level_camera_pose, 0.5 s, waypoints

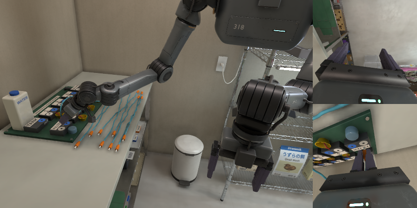R -380 496 716, -64 76 14, -24 -3 -97, 12. L 206 364 321, 0 100 0, 95 0 -32, 94. Base. Camera 590, 3 48 88, 100 -6 0
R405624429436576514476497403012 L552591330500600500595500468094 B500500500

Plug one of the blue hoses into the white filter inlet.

R402628430433573515479500402000
